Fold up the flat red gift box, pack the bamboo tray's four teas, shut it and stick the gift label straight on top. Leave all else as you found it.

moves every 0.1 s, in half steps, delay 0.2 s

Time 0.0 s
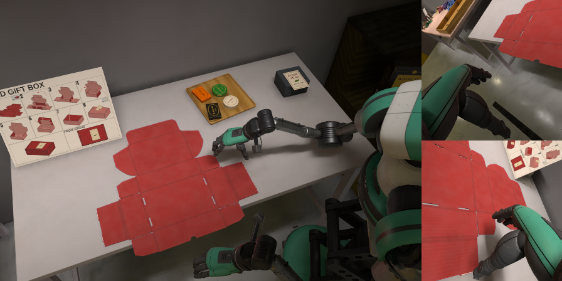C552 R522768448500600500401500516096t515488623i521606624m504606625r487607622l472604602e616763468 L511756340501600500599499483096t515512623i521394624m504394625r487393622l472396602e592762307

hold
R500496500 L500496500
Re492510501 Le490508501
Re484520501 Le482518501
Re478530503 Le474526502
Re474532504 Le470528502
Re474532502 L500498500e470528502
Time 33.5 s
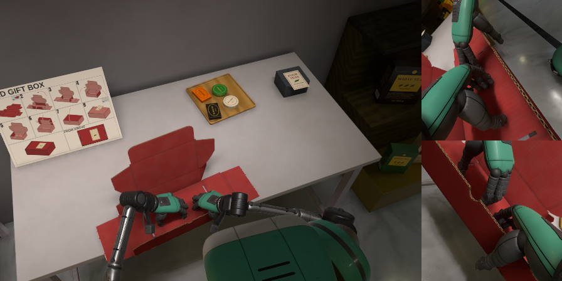C552 R500788397497600502422496562087t515498626i521600626m503600624r488598622l472598606e603765378 L470788391500600499408499460064t516493625i521411625m505415626r488412622l473412610e437752304

Ri500503499 L465444484498466498500t500499500i500501500l499501499
R502530498t500498500i500503499 L461458482498462498500t500488499i500506500m500503499l499499498
Rt500498500 L459464483498460498500t500499500i500503500m500501500l499494498
L459464483500458500500t500494500i500504500m500502500l500498498
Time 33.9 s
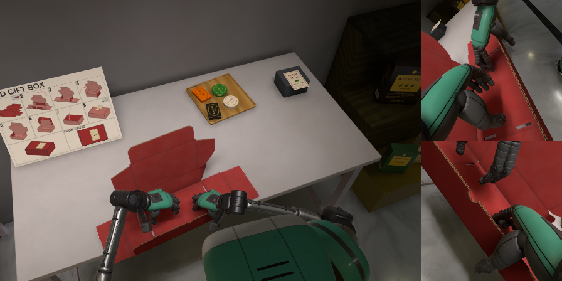C552 R500788397498600501422498562091t515495625i521600626m503601623r488598622l472598606e603765378 L464776387500600499419500441054t515487624i521417625m504419625r488417622l473418611e432749297

Rt500501500 L459466483500460500500t500505500i500499500m500498500
R502530498489498491500t500504501i500501500m501499502 L457468481498460500500e475484460
Rt500506501m501498502 L451472481500460498500
Rt500504501 L441480480504460496500
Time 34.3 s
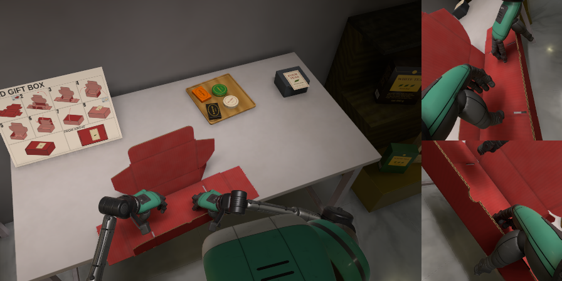C552 R500788397498600501422498562092t515494625i521600626m503601623r488598622l472598606e603765378 L456768383500600499440499420053t515486624i521419625m504418625r488417622l473416609e427747289

Rt500501500 L428496475509462491500
Rt500499500i500502500m501499502 L416510471513464489500
Rt500498499 L406520468515466487500
L404524472515470485500
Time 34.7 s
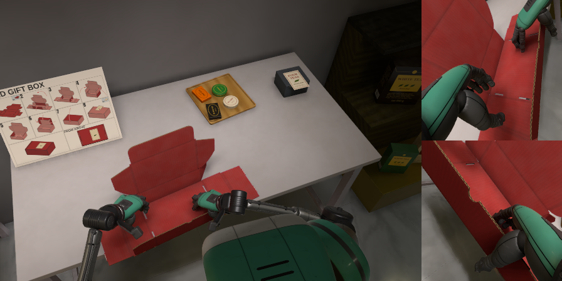C552 R500788397498600501422498562089t515497625i521601626m503601623r488598622l472598606e603765378 L442765378505600506464507407055t515488624i521418625m504418625r488417622l473416609e424747275

Rt500499500 L405530488513474485500
Ri500503499 L408536510511480487500
Rt500499500 L422540535505490490500
L439540552501498492500
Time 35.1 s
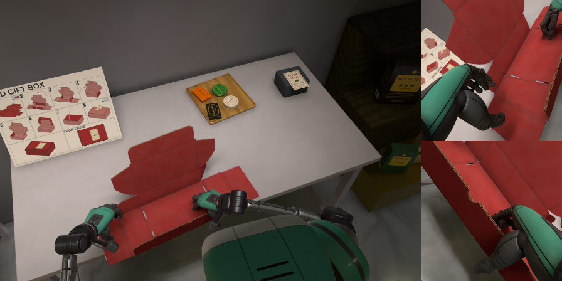C552 R500788397498600501422498562092t515494625i521600626m503601623r488598622l472598606e603765378 L423770375513598517483519403055t515488624i521418625m504418625r488417622l473416609e424748264

Rt500503501i500501500 L454540563498502494500
Rt500504501 L468544564498500494500
Rt500503501 L496546562498494494500
Rt500503501 L524546555498490494500
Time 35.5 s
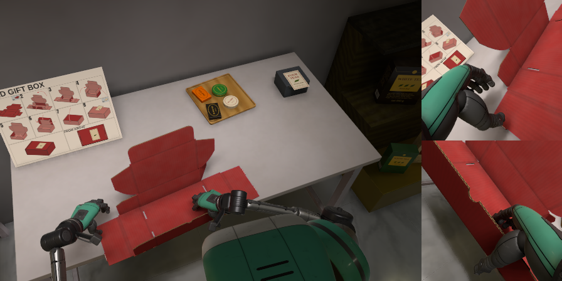C552 R500788397498600501422498562091t515495625i521601626m503601623r488598622l472598606e603765378 L414778386518597517485520403055t515488624i521418625m504418625r488417622l473416609e426750278

Rt500501500 L547534541498492498500
L553524521500498502500
L544512491502514506500
Rt500499499i500502499 L532504466505526510500e494500464
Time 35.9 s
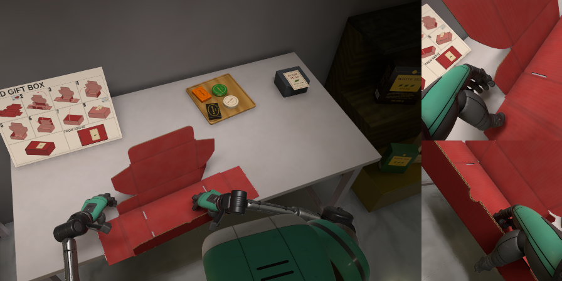C552 R500788397498600501422498562089t515497625i521601626m503601623r488598622l472598606e603765378 L422785394519597517490520402055t515488624i521418625m504418625r488417622l473416609e429754283

Rt500498499 L533498456509534509500
R502530498 L547496457513532509500
Rt499498500 L562490470516526507500
Ri500502500m501500502 L571484487518520505500
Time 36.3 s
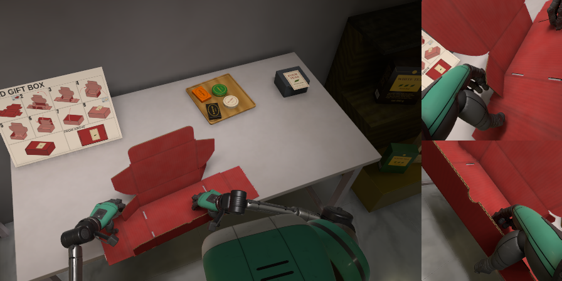C552 R500788397498600501422498562091t516495624i521601625m503601623r488598622l472598606e603764378 L431784385516596521467525409055t515488624i521418625m504418625r488417622l473416609e428754274

L575484509518516501500
L574488525518510501500i501500500
L572498535514496503500
L571508540512482503500
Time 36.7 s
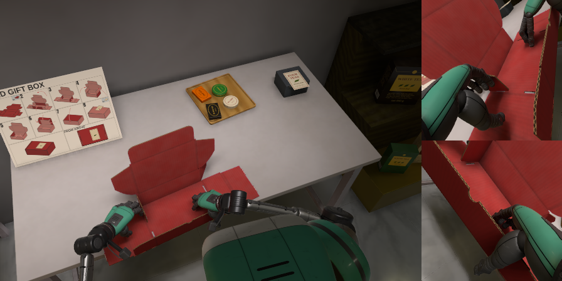C552 R500788397498600501422498562093t515493625i521602626m503601623r488598622l472598606e603764378 L444781386517594531459535416055t515488624i521419625m504418625r488417622l473416609e430758270

L561512542510476503500m500500501
L547510541508478501500
L522506529504486502500
hold
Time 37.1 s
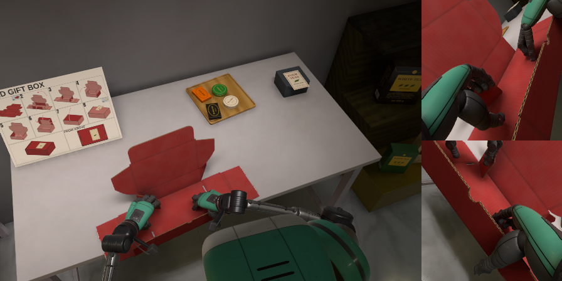C552 R500788397498600501422498562093t515493625i521602626m503601623r488598622l472598606e603764378 L457782393509591540470541414055t515488624i522418625m504418625r488418622l473416609e435763273

L496504504
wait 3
L496506504
L494508506
hold
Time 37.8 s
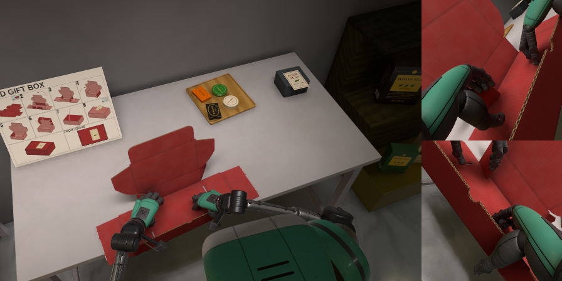C552 R500788397498600501422498562093t515493625i521602626m503601623r488598622l472598606e603764378 L458782395508591541472541413055t515488624i522418625m504418626r488418622l473416609e436764273

hold
hold
L475498486496512498500
R502532500487498491500 L452494467492524497500
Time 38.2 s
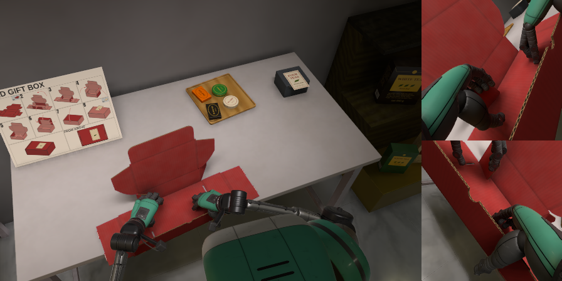C552 R500788397498600501422498562093t515493625i521602626m503601623r488598622l472598606e603764378 L457783395508591540472541413055t515488624i522418625m504418626r488418622l473416609e436764274

L429492460488528495500
L426492465488522495500
L428488471486510495500
R502532498487498489500 L436480474484498497500
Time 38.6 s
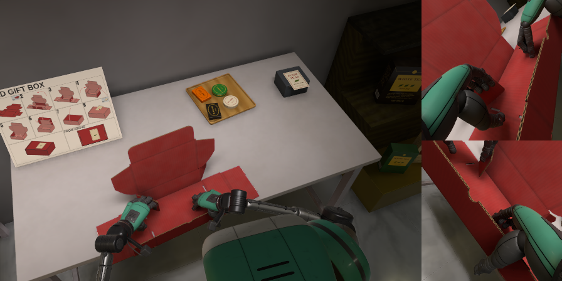C552 R500788397498600500422499562093t515493625i521601626m503601623r488598622l472598606e603764378 L448781388515593534460537416054t515488624i522418625m504419626r488418622l473416609e430757271

L454458477488494497500
L475438482
R502534498 L490434477502504496500
L496442472509510491500
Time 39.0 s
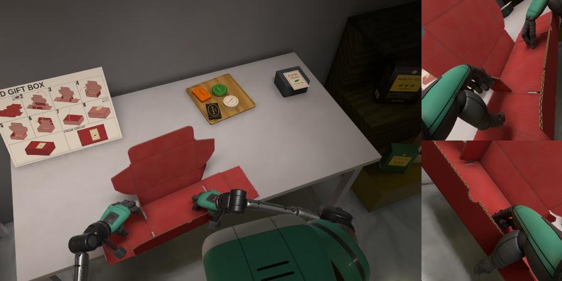C552 R500788397499600500422499562093t515493625i521601626m503601623r488598622l472598606e602764378 L437774382517595526461531413054t515488624i522418625m504419626r488418622l473416609e426752269

L502466466519518487500
L508486465525522484500
L510498463527524482500
L510500465527526482500
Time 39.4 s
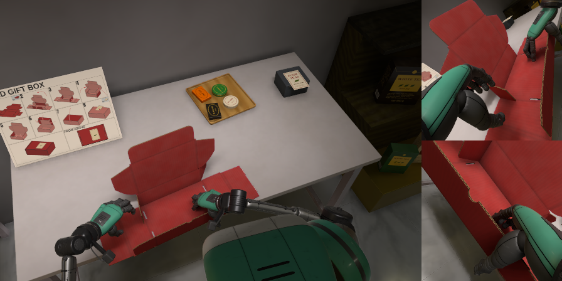C552 R500788397499600500422499562093t515493625i521601626m503601623r488598622l472598606e602764378 L438764375526591533456542421054t515488624i522418625m504419626r488418622l473416609e427752262

L510502465525526482500
L512502467525526482500
L516504463525524482500e523526484
L521510457523522484500e525524478
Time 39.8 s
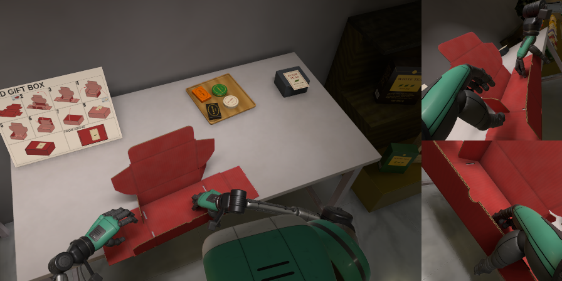C552 R500788397499600500422499562093t515493625i521601626m503601623r488598622l472598606e602764378 L441762367543579544450561439054t515488624i522418625m504419626r488418622l473416609e431758257

L531520452515516489500e525518460
L541530453508508493500e527512450
L547544477
L542552505
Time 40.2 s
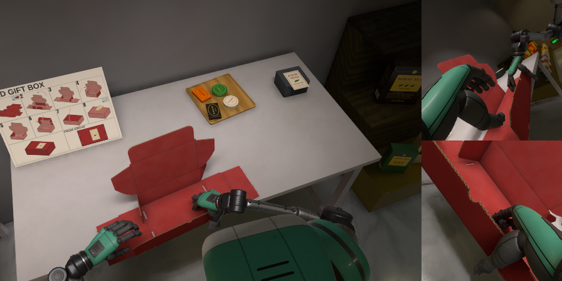C552 R500788397499600500422499562093t515493625i521601626m503601623r488598622l472598606e602765378 L447764358555568548449573455054t515488624i522418625m504419626r488418622l473416609e437761250

L526548532
L505534550
L482514565500502500500
L473500574500504500500
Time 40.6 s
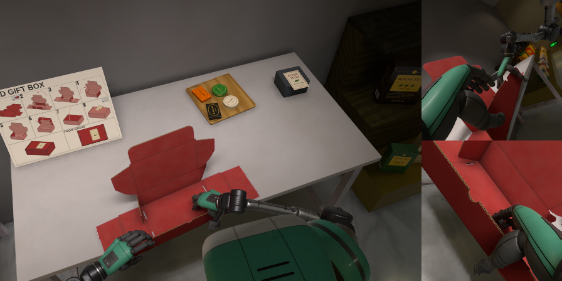C552 R500788397499600500422499562093t515493625i521602626m503601622r488598622l472598606e602765378 L454773359556567548449574456054t515488624i522418625m504419626r488418622l473416609e440765252

L481492581500506500500
L499492582498508500500
L523492577498508502500
L544494567498508502500t498497501e502496560
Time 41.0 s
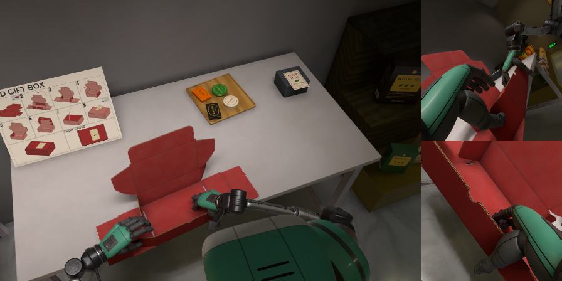C552 R500788397499600500422499562093t515493625i521601626m503601622r488598622l472598606e602765378 L451773373558567546448574458056t517490624i522418625m504419626r488418622l473416609e438766270

L563498546498508504500t497497501e504500538
L572502525496510506500t497496500e507502520
L568506504496512506500e506506504
L558506492496510504500t499496500
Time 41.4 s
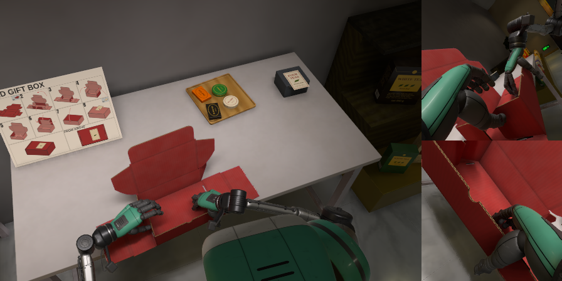C552 R500788397499600500422499562093t515493625i521601626m503601622r488598622l472598606e602765378 L462771384559569541443572460056t515490625i522418625m504419626r488418622l473416609e439766279

L534506492t500497500
Lt501497500
hold
hold
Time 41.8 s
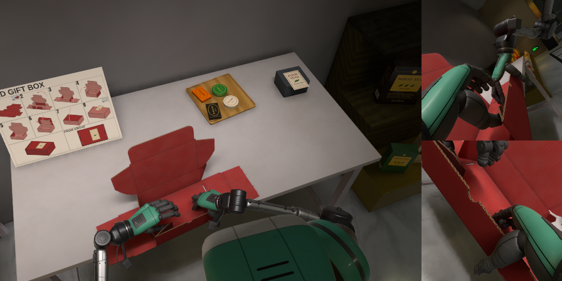C552 R500788397499600500422499562093t515493625i521601626m503601622r488598622l472598606e602765378 L472772382559572537439570462054t513488625i522418625m504419626r488418622l473416609e440767278

L469502512500496498500t502499500
L441502518502492496500
L422502509504490494500
L423504491504488494500
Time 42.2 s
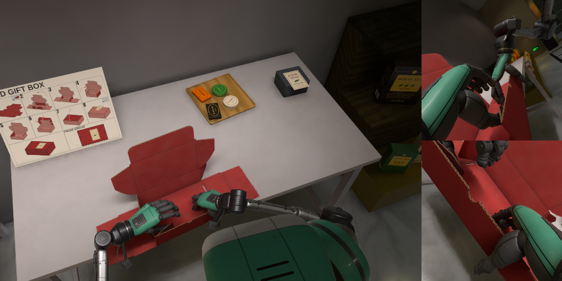C552 R500788397499600500422499562093t515493625i521602626m503601622r488598622l472598606e602765378 L466772384559571539441571461053t514486625i522418625m504419626r488418622l473416609e439766279

L425508461505486492500t501501500
L430512434507484492500t500502500
L444516415511478487500e513512395
L460516410515474485500
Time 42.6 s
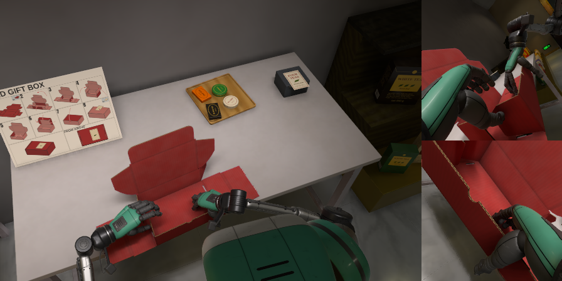C552 R500788397499600500422499562093t515493625i521602626m503601622r488598622l472598606e602765378 L453772378559566546448575459053t515487625i522418625m504419626r488418622l473416609e439767271

L470518408517472483500
L470522412517472481500
L467550430517478481500
L465580454517486485500
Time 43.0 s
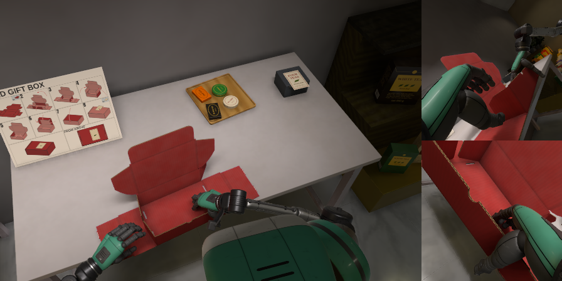C552 R500788397499600500422499562093t515493625i521602626m503601622r488598622l472598606e602765378 L445774360555554563464584460055t515488625i522418625m504419626r488418622l473416609e447770248

L463596486515494487500e524526533
L461592513511500489500
L461552545508502493500
L466504564
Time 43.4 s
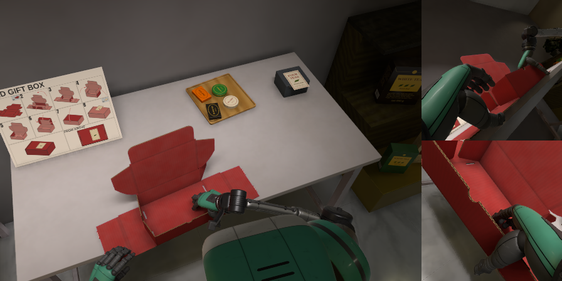C552 R500788397499600500422499562093t515493625i521602626m503601622r488598622l472598606e602765378 L438788352554540574476591467055t515488625i522418625m504419626r488418622l473416609e453775251

L481458553
L498432528
L507420518e488490477
L511420521498502500500
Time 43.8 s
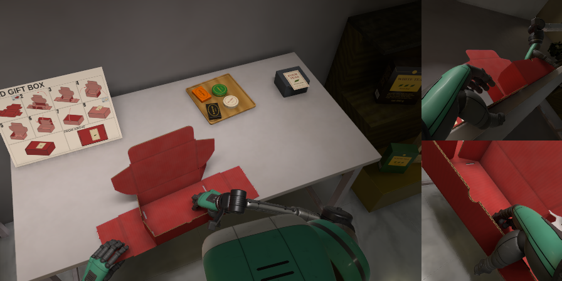C552 R500788397499600500422499562093t515493625i521601626m503601622r488598622l472598606e602765378 L433787361555538574478593470055t515488625i522418625m504419626r488418622l473416609e450775260

L518426531500510500500
L525432540500518500500t500497500
L533438548500518500500t499496500
L541446551500516498500
